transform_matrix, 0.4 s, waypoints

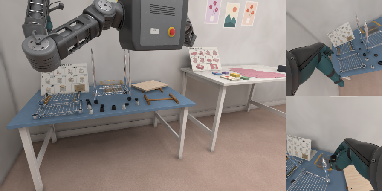R 569 -189 465, 14 51 -85, 97 -25 0, 12, tips 15 29 124, 16 66 125, 6 45 63, -10 43 56. L 295 458 500, 0 0 -100, -100 0 0, 96, tips 15 12 123, 21 -106 124, 4 -106 125, -13 -107 122. Base. Camera -744 535 529, 78 -52 -34, -55 -84 2
right matrix: 0.213 0.967 0.139 0.569 0.821 -0.254 0.512 -0.189 0.530 0.005 -0.848 0.465; gripper: 0.012; thumb: 0.015 0.029 0.124; index: 0.016 0.066 0.125; middle: 0.006 0.045 0.063; ring: -0.010 0.043 0.056
left matrix: -0.001 -1.000 0.000 0.295 -1.000 0.001 0.001 0.458 -0.001 0.000 -1.000 0.500; gripper: 0.096; thumb: 0.015 0.012 0.123; index: 0.021 -0.106 0.124; middle: 0.004 -0.106 0.125; ring: -0.013 -0.107 0.122
base: 0.000 0.000 0.000

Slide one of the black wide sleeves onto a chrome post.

right matrix: 0.213 0.967 0.140 0.569 0.820 -0.255 0.512 -0.189 0.531 0.006 -0.847 0.467; gripper: 0.000; thumb: 0.018 0.040 0.121; index: 0.017 0.056 0.122; ring: -0.010 0.043 0.057
left matrix: 0.000 -1.000 0.000 0.295 -1.000 0.000 0.001 0.458 -0.001 0.000 -1.000 0.500
